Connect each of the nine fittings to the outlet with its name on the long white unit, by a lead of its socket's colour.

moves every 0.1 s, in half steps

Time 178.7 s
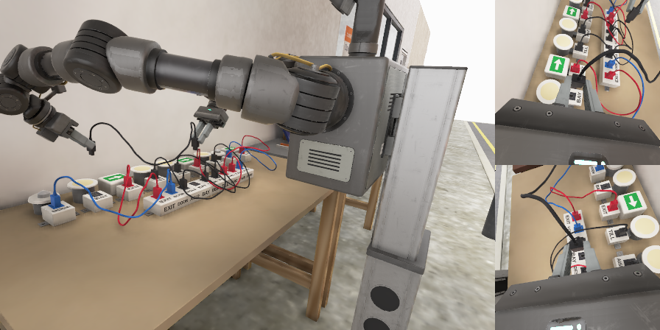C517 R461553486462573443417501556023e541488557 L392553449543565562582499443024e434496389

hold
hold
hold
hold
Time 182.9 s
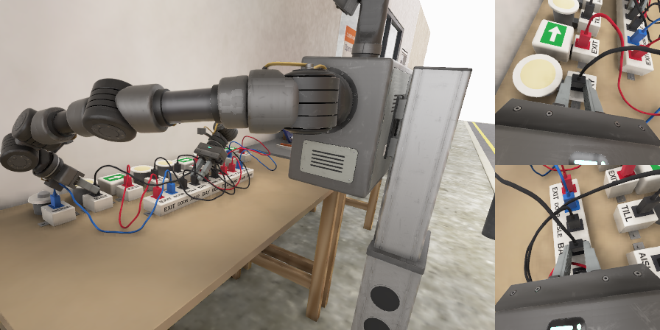C517 R461586485460571442417498556023e537511557 L393587448542565563583502444024e435521394

hold
hold
hold
hold
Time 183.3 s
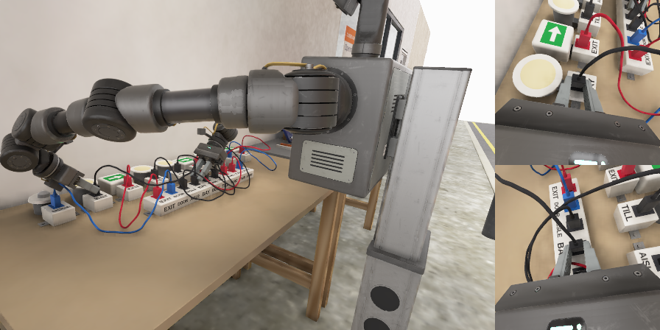C517 R461586485460571443417498556023e537512557 L393587448542565563583502444024e435521394

hold
R499512502 L499512502
R499500502501500496500 L499500502497502498500
R499496502 L499498502
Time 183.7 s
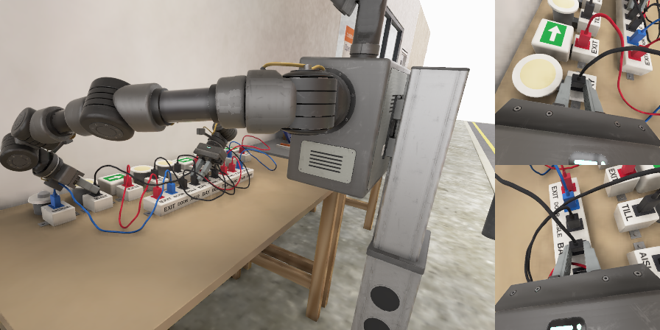C517 R461586485461572443417500556023e537511557 L393587448543565562582500443024e435520394

L500496500500500500500
hold
hold
hold
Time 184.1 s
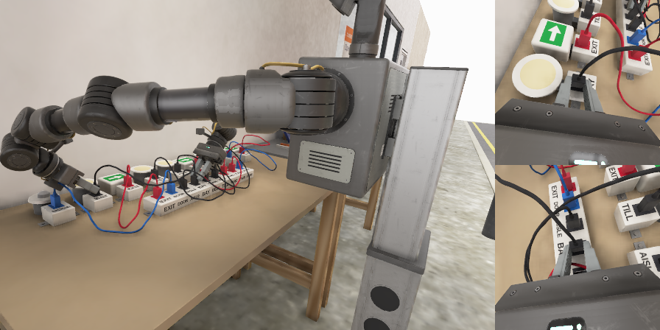C517 R461586485461572443417500556023e537511557 L393587448543566562582500443024e434519394

hold
R500496503500500500511 L500498500500500500511
hold
L500498500
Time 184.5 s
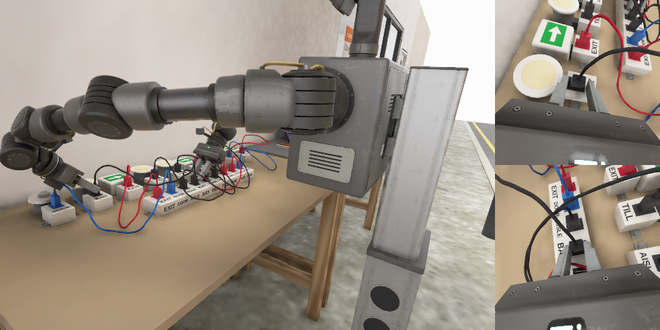C517 R461586485461572443417500556031e536511557 L392586449543566562582500443035e435519394

hold
R504498501 L500498497
R507482508e507482508 L495482491
R512460514e514464514 L488462483
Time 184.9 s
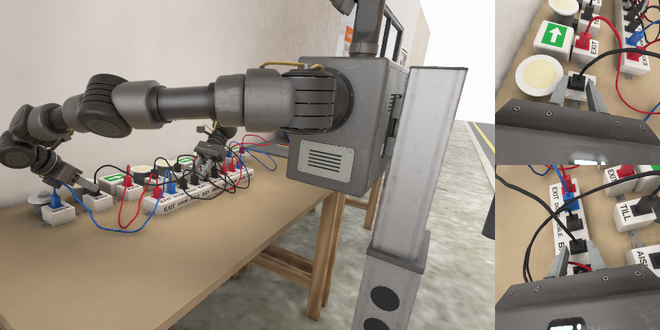C517 R462583487461572443417500556034e537509557 L392584448543566562582500443035e434518394

R516438518504500498500e517442514 L489440476496500505500
R523426516511500493500 L493426474491500508500
R524416509521500486500 L502412476480500515500
R528408500528500481500 L513404474472500519500
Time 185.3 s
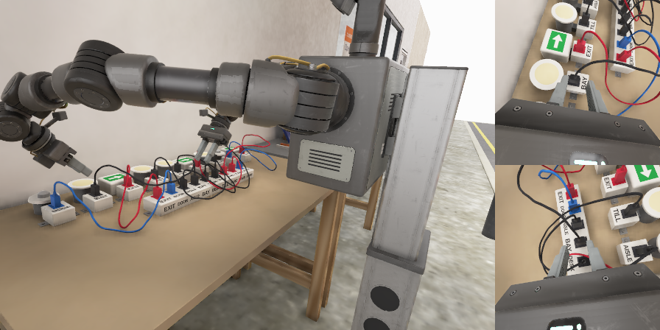C517 R466569489466579450417500556034e539495558 L391569443538574556582501443035e433504388

R545410492529500480500 L531406468468500521500
R563414491528500481500e509386463 L544412461468500521500
R585430493520500488500e529406482 L560426453471500518500e523416423
R595444494512500492500 L565442450477500513500
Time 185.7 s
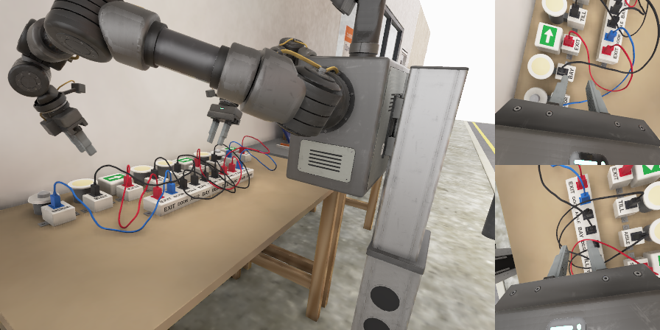C517 R476554488474589463417499556034e541474552 L398555436528586542583501444035e437482375

R582464496 L558464456485500509500
R559478496502498497500 L541478471491500505500
R530490498 L521492486
L507498495
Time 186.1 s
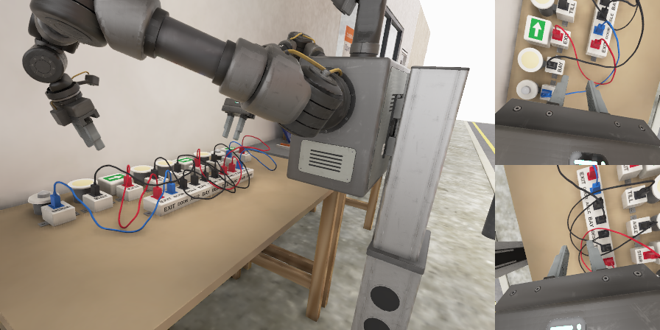C517 R489549487476590465417499556034e548468554 L407549429523591535583501444035e440478364

R500500500
hold
hold
hold
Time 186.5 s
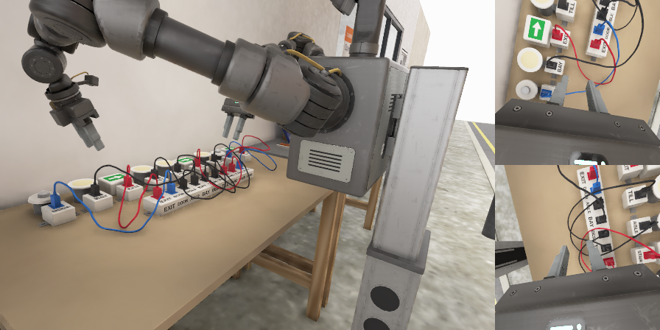C517 R489549487476590465417500556034e548468554 L407549429524591535583500444035e440478364

hold
hold
hold
hold
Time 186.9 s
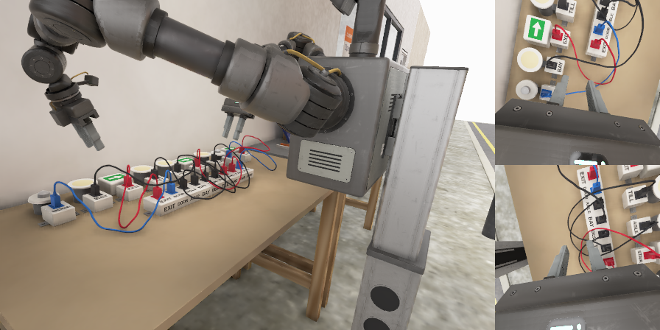C517 R489549487476591465417500556034e548468554 L407549429524591535583500444035e440478364

hold
hold
hold
hold
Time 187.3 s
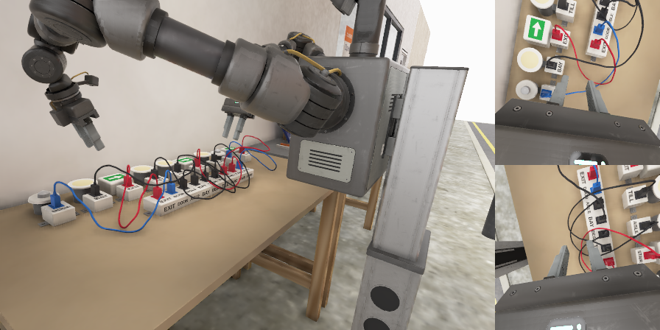C517 R489549487476590465417500556034e548468554 L407549429524591535583500444035e440478364

done
